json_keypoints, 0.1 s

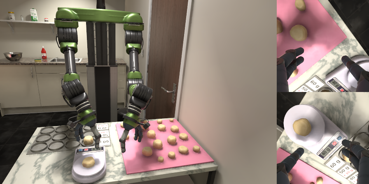R 680 -87 107, -1 0 -100, -71 -70 0, 88, tips 0 -53 145, 12 51 147, -12 52 147. L 707 100 91, 0 0 -100, 67 -74 0, 87, tips 0 53 145, 12 -51 147, -12 -52 147. Base. Camera 1361 -34 563, -92 22 -32, 22 97 4
{"right": {"points": [680.9, -86.9, 227.0, 718.2, -48.8, 106.8, 641.8, -124.7, 107.2], "thumb": [0.0, -53.1, 145.4], "index": [11.5, 51.5, 147.0], "middle": [-11.5, 52.0, 146.8]}, "left": {"points": [706.4, 100.2, 211.0, 742.7, 60.1, 91.3, 670.9, 139.6, 90.8], "thumb": [0.0, 52.6, 145.4], "index": [11.5, -51.3, 146.8], "middle": [-11.5, -51.9, 146.7]}, "base": [0.0, 0.0, 0.000]}

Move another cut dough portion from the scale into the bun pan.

{"right": {"points": [728.6, -82.9, 226.5, 767.0, -44.6, 106.7, 690.4, -120.6, 106.4], "thumb": [0.0, -53.4, 145.6], "index": [11.5, 51.8, 146.9], "middle": [-11.5, 52.6, 146.6]}, "left": {"points": [691.4, 159.8, 203.6, 725.6, 119.2, 83.4, 656.5, 201.3, 83.9], "thumb": [0.0, 52.5, 145.5], "index": [11.5, -51.7, 146.8], "middle": [-11.5, -52.0, 146.9]}, "base": [-0.1, 0.0, 0.000]}
